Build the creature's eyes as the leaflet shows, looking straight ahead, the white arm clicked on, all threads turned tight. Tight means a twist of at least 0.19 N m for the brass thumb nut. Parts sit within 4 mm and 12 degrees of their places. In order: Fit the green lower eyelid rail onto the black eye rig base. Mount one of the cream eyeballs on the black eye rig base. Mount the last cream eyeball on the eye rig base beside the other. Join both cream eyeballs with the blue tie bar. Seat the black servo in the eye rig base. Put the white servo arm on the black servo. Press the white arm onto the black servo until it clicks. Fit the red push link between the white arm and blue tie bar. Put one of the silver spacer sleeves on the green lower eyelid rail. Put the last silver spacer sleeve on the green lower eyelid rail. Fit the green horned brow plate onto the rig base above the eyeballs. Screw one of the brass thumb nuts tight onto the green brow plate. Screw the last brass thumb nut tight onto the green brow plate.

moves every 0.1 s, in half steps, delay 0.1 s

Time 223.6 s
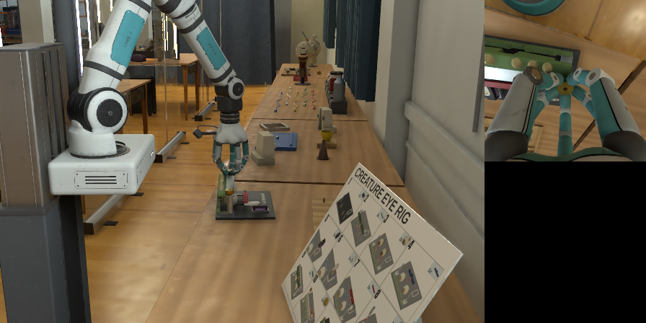C515 R491612650500600500576500565019t500482645i517494645m510515645r490514645l483494645e441473604

R497496497502604499500i487506492r507487492l513505492
R499496498502604499500
R499498498501604502500
R499498498501604502500
R499496498500604500500
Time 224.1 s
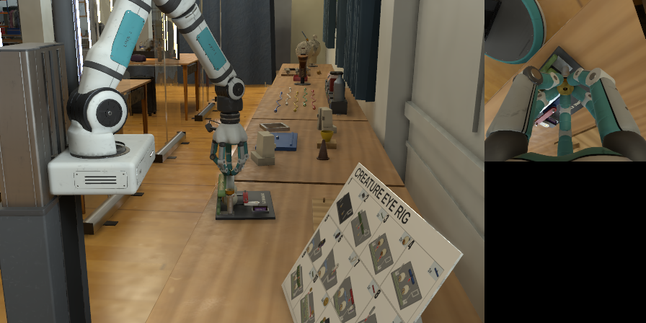C515 R491612650499600500596501472019t500482645i517495645m510515645r490514645l483494645e441473604

R497496500499604498500
R497496500500604500500
R499496498502604499500
R499496498502604499500
R499496498500604500500
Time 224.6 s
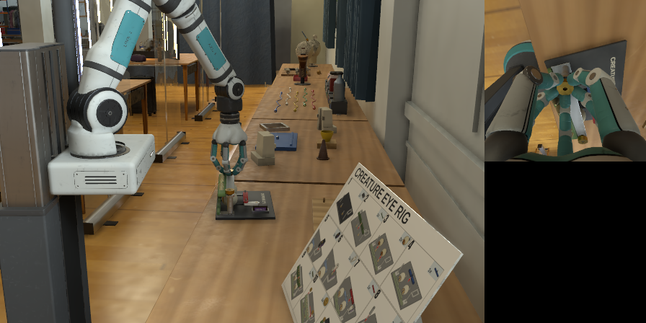C515 R491612650500600500529500404019t500482645i517495645m510515645r490514645l483494645e441473604

R499496498500604500500
R499498498500604500500t500506498i492505496m496491495r502491496l508503496
R499498498500584500500t500507496i489505494m494488493r504489494l510504494
R500498500500544500500t500509495i487506492m493487492r505488493l512505493
Rt500505497i493503496m496493496r503493496l507503496
